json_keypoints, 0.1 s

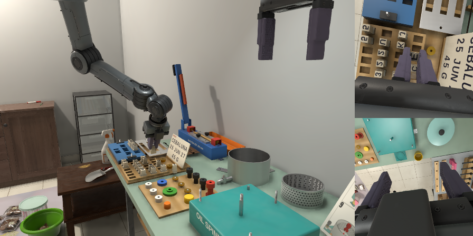R 340 -412 460, 0 0 -100, 0 -100 0, 94. L 306 217 104, 0 50 -87, 100 0 0, 16. Base. Camera -26 -740 455, 41 88 -23, 90 -43 -2
{"right": {"points": [339.5, -412.6, 579.8, 339.5, -355.4, 459.9, 339.6, -469.4, 459.7]}, "left": {"points": [306.2, 157.2, 208.5, 324.2, 216.9, 104.4, 288.3, 217.0, 104.5]}, "base": [0.0, 0.0, 0.000]}

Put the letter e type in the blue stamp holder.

{"right": {"points": [339.4, -412.5, 579.8, 339.4, -355.5, 459.8, 339.5, -469.5, 459.7]}, "left": {"points": [297.6, 201.0, 207.9, 312.7, 260.6, 103.8, 282.8, 260.7, 103.8]}, "base": [-0.1, 0.2, 0.000]}
